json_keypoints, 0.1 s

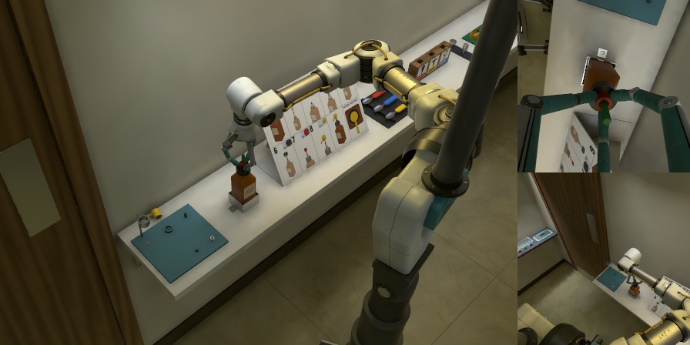R 567 -112 171, 10 -8 -99, 90 -42 12, 20, tips 0 -16 199, 14 8 200, -14 8 200. Base. Camera -192 815 1410, 41 -55 -73, -79 -61 1
{"arm": {"points": [555.0, -102.8, 290.3, 548.6, -103.8, 168.9, 584.4, -120.5, 173.6], "thumb": [0.0, -16.5, 199.0], "index": [14.1, 7.8, 199.8], "middle": [-14.2, 8.0, 200.0]}, "base": [0.0, 0.0, 0.000]}

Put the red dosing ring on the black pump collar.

{"arm": {"points": [555.0, -102.9, 290.4, 547.4, -103.3, 168.8, 585.8, -121.1, 173.9], "thumb": [0.0, -18.4, 199.0], "index": [16.1, 8.8, 198.8], "middle": [-15.2, 9.0, 199.0]}, "base": [-0.1, -0.1, 0.000]}
